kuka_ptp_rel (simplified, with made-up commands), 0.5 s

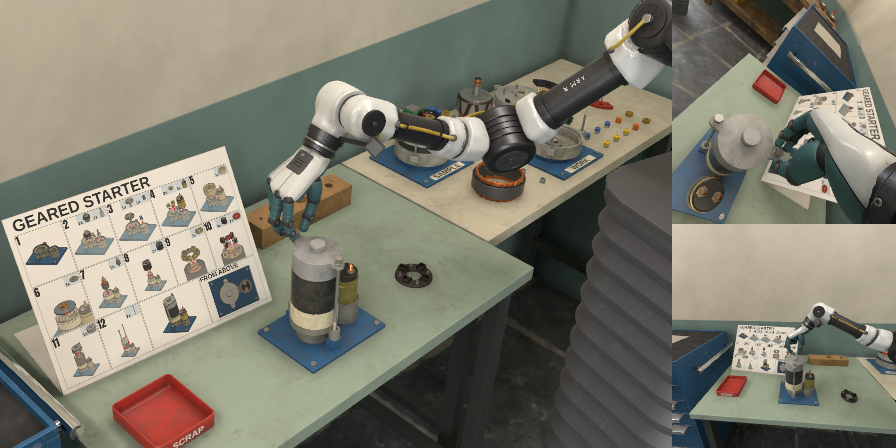R joints 26 30 87 37 -78 -14, 551 -402 207, 0 -2 -100, 97 22 -1, 15, tips 15 32 124, 23 62 125, 6 62 125, -10 40 66, -22 39 60. Torso joints 449. Base. Camera 1197 760 1107, -44 -71 -56, -86 50 5

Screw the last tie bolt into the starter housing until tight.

PTP_REL {A1 20.65, A2 -1.45, A3 -30.90, A4 13.92, A5 -18.79, A6 -53.97}
GRIP(15.6)
